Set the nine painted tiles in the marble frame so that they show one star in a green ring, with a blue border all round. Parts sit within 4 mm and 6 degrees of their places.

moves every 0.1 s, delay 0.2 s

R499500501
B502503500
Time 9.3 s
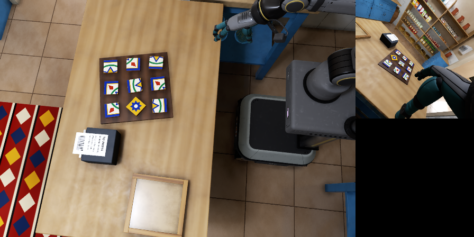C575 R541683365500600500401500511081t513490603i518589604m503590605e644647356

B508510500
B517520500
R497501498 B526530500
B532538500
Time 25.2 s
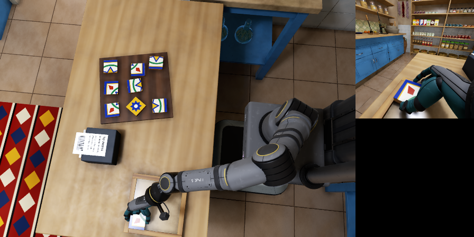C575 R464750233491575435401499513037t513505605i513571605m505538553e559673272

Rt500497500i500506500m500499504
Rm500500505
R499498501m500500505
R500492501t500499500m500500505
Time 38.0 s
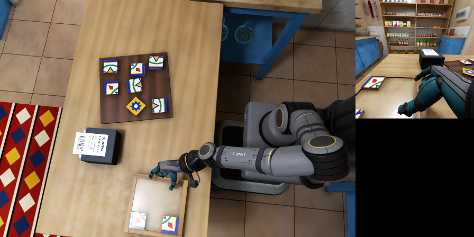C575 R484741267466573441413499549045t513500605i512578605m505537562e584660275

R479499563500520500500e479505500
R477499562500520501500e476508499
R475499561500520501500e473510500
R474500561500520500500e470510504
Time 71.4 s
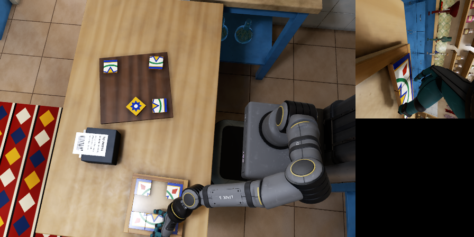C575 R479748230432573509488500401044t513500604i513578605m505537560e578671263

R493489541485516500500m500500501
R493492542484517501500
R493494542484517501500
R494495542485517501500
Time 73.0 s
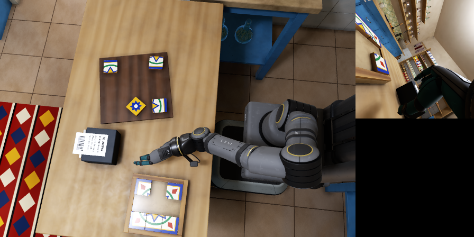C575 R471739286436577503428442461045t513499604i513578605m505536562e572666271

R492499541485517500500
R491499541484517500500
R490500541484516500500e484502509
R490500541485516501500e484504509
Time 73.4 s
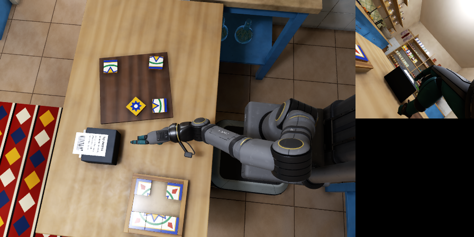C575 R468739300436577502424437489045t513499604i513578605m505536562e566666275

R490501540485516501500e484504510
R489500540485517501500e485502512
R488500540484517500500e485502513
R488501539484517500500
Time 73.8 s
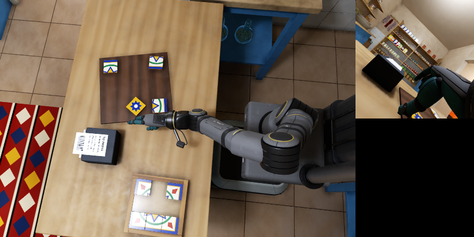C575 R465739313436577500424436513045t513499604i513578605m505536562e560666279

R487501539485517500500
R486501539485517501500
R485501539485516501500
R485502538484516501500
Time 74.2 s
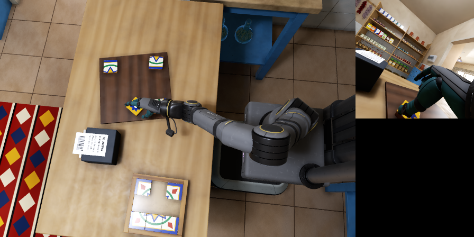C575 R460739329435576498431443544045t513499604i513578605m505536562e555667284

R484502538485516500500
R484502538485517500500
R482502538485517500500
R481503537484517501500
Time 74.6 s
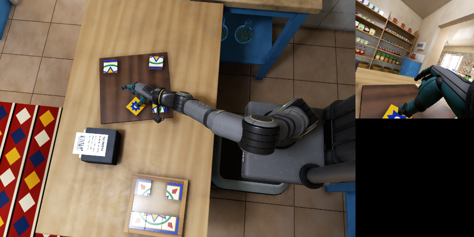C575 R455740342434575497443453567045t513499604i513578605m505536562e549669291

R480503537484517501500
R480504536485516501500
R479504536485516500500
R477505536485516500500
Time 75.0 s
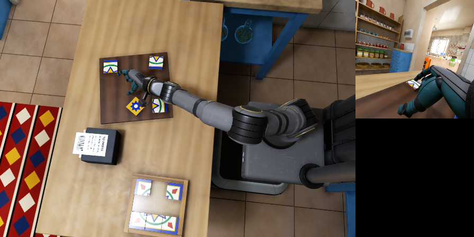C575 R448741356433574496460468586045t513499604i513578605m505536562e543672298

R476506535485517500500
R476508534485516501500
R478510530487514501500
R483511523490511501500
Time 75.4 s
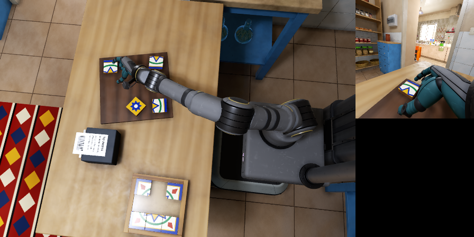C575 R440743369432573496479486597045t513499604i513578605m505536562e536680306

R489510514494507500500
R495507506497503500500
hold
R500501501
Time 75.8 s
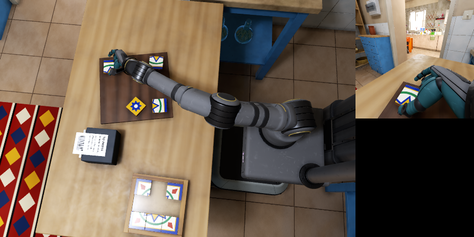C575 R433747377431572496493499600045t513499604i513578605m505536562e531690312

hold
hold
hold
R500504500
R500510500
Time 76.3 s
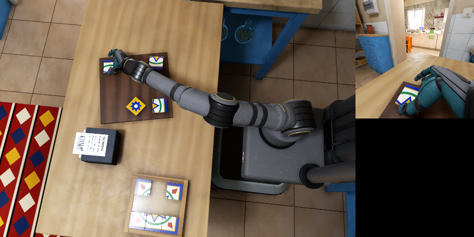C575 R432748378431572496494500600045t513499604i513578605m505536562e531692313

R500513500
R500512500t500503500i500498500
R501509500t500509500i500492500
R501505500t500512500i500489500
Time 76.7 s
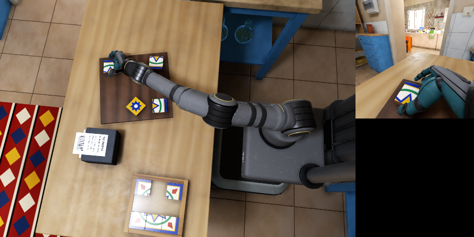C575 R432751378431572496494500600045t513500604i513578605m505536562e530693313

Rt500501500i500499500
Rt500504500i500497500m500500499
R500500501t501508500i501492500m500500497
Rt501510500i501490500
Rt501511499i501489499m500500497
Rm500500497
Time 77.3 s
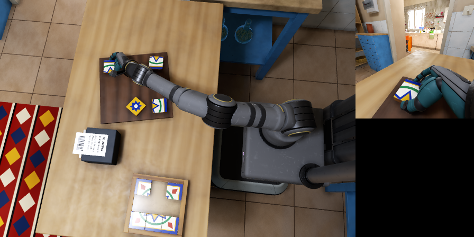C575 R432753378431572496494500600034t513507605i513571606m505537561e530694313

Rt500511499
R500498500m500500497
R500492500
R503484497
R512478486500495500500m500500498
R523478472500490500500
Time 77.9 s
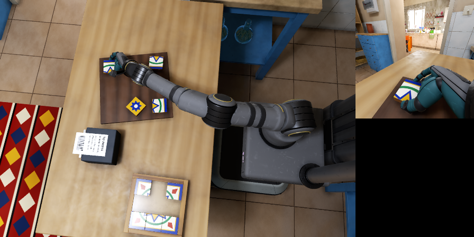C575 R432753378431572496494500600033t513508604i513571605m505537556e530694313

R531481458500485500500
R534486450500483500500m500501498
R535489445500481500500
R534491443500480500500
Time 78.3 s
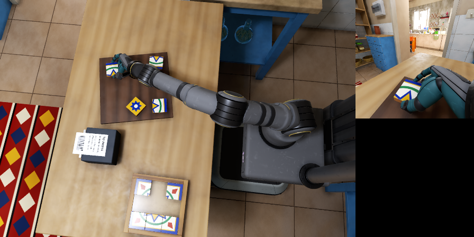C575 R439745370431572489484500599033t512508604i513571605m505537554e536679311

R532493442499480499500
R530494441499480499500e534472507
R528495440499480499500
R526496439500479500500
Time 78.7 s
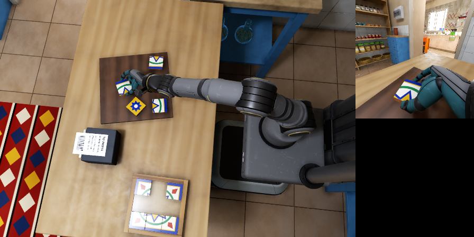C575 R451742349435572474462499593034t512508604i513571605m505538553e550663313

R524497439500479500500
R522498438500479500500
R519499437499480499500
R516500436499480499500
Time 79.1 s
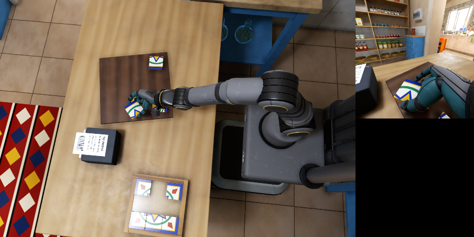C575 R461740327444572459440499580034t512508604i513571605m505538553e560655314

R513500436499480499500
R510501435500480500500t502511499
R507501434500480500500
R504502434500480500500
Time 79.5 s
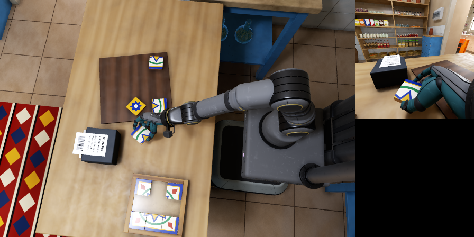C575 R468740304456572447423500563034t512508604i513571605m505538553e565653313

R501503435499480500500
R499503435499480500500
R496505435499481500500e479512492
R494506437500482500500e476515491
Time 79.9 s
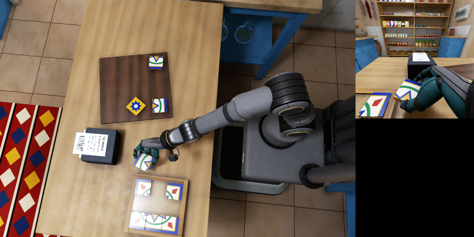C575 R470741280470572438409499543034t513508604i513571605m505538553e563654311

R492508444500484500500e475517492
R492508454500487500500
R494508469499491500500
R496508481499495500500
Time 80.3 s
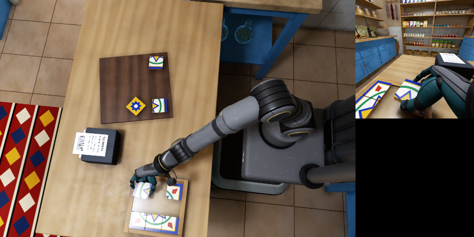C575 R469743256485572433402500521034t513508604i513571605m505538553e555659308

R498506492
R499503497500499500500
hold
hold
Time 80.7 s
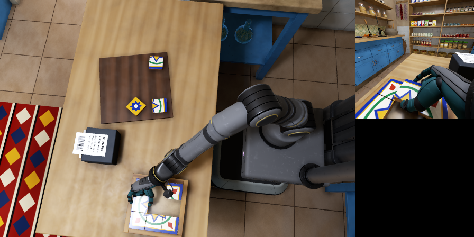C575 R467746247491572431401500513034t513508604i513571605m505538553e550663307

hold
R500501501
R500503501500499501500
R500505501
R500505501
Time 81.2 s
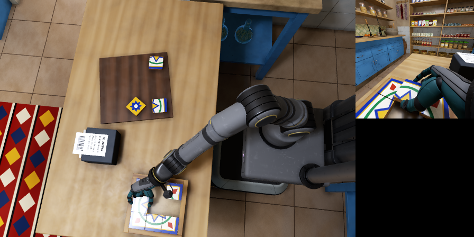C575 R467747247492572431401500512034t513508604i513571605m505538553e549664307

R500506501
R500506501
R499505501t500511499
R498503501
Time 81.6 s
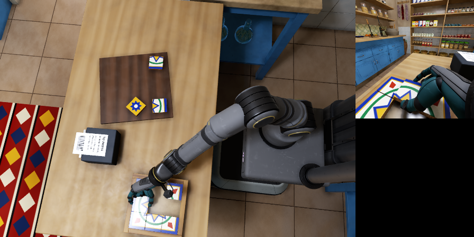C575 R467749247492572431401499511034t513508604i513571605m505538553e548665306

R497501501
hold
hold
hold
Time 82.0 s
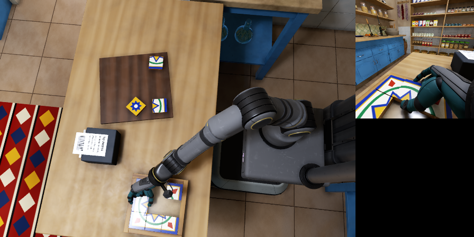C575 R467750247492572431401499511034t513508604i513571605m505538553e547666306

R499499501501500500500t500507500i500494500
R499499501502500500500t500501500i500499500
Rt500499500i500501500
R500499501501500500500t500499500i500502500
R500499501t500499500i500503500
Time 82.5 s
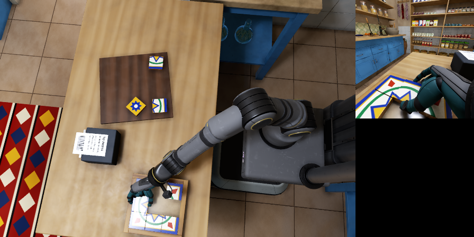C575 R466750247492573432401499511035t513507604i513570605m505538553e547666306

Rt500498500i500503500
Rt500495500i500505500m500499503
Rt500496500m500500505
Ri500503500m500500506
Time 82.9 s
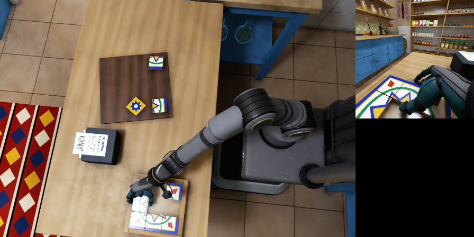C575 R466750247492574433401499511038t513505604i513573605m505538553e548665305

R500497501m500500505
R500491502m500500504
R501485507500502500500i500501500m500499503
R503482523500507500500
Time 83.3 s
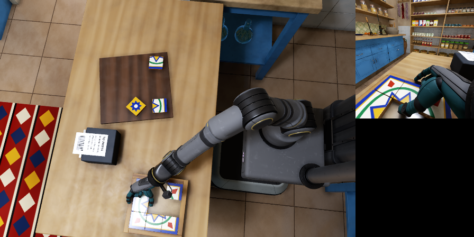C575 R466750247492574433401499511044t513500604i513577605m505537559e548665306

R505483540500513500500
R506486554500518499500m500500501
R507490561500520499500
R507493564500521499500
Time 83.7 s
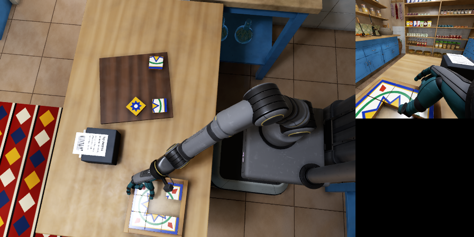C575 R467744256485574434402499521044t513500604i513578605m505536562e553661307

R507495565500521500500
R506496565501521500500
R507497565501521500500
R507497565500521499500
